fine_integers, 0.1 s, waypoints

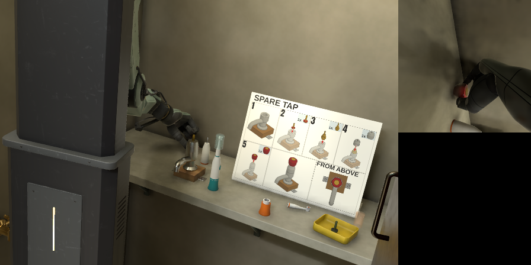R 664 -79 28, 1 -68 -73, 100 2 0, 21, tips 19 28 148, 21 84 150, 8 52 85, -13 48 76. Camera -1039 -495 758, 91 21 -36, 27 -96 11
66396,-7860,2841,17596,17999,-6979,2116,1868,2775,14794,2136,8369,14957,814,5232,8547,-1339,4842,7607

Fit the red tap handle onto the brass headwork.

66391,-7853,4823,17595,18001,-6979,616,2578,7768,12582,3003,3256,12447,814,5232,8147,-1339,4842,7307
